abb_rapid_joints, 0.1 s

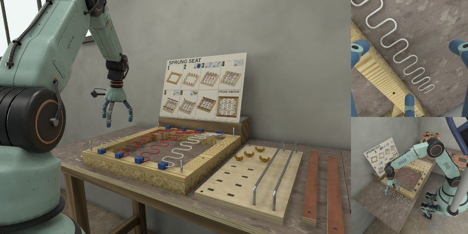R joints -31 24 89 5 52 -2, 443 321 107, 0 20 -98, 87 49 10, 125, tips 0 -71 147, 61 35 147, -61 35 146. Torso joints 152. Base. Camera -200 -458 283, 81 56 -18, 56 -83 -4
MoveAbsJ [-31.3,24.3,88.6,5.0,51.7,-2.1], vmax, fine, tool0;
g_MoveTo 125.0;
Set_thumb [0.0,-70.7,146.7];
Set_index [61.0,34.9,146.5];
Set_middle [-61.1,35.4,146.5];
Set_torso [151.7];
Set_base [0.0,0.0,0.0];

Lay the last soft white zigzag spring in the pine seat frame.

MoveAbsJ [-32.7,28.1,88.3,5.5,47.7,-1.3], vmax, fine, tool0;
g_MoveTo 125.2;
Set_thumb [0.0,-70.8,146.7];
Set_index [61.1,35.3,147.2];
Set_middle [-61.2,35.4,146.4];
Set_base [0.2,0.0,0.0];
